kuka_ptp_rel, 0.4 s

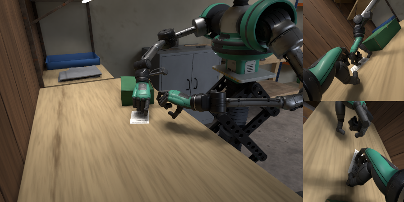R joints 79 8 -96 65 98 -39 -31, 518 146 839, 2 7 -100, 18 98 7, 31, tips 17 14 107, 17 77 108, 6 43 75, -10 40 66, -21 39 59. L joints -19 45 4 118 109 -23 -69, 459 215 890, 52 -41 -74, -59 46 -67, 28, tips 16 -17 107, 16 -76 108, 6 -44 75, -10 -40 66, -22 -39 60. Torso joints 276. Base. Camera 642 913 1241, -18 -90 -40, -98 19 -1

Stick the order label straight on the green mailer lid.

R: PTP_REL {A1 -0.26, A2 0.14, A3 0.25, A4 0.20, A5 -0.16, A6 0.83, A7 -0.01}
R: GRIP(15.6)
R: SET_thumb({thumb_x -0.9, thumb_y 1.4, thumb_z -0.8})
L: PTP_REL {A1 -0.02, A2 -0.09, A3 0.10, A4 -0.06, A5 0.11, A6 -0.13, A7 -0.13}
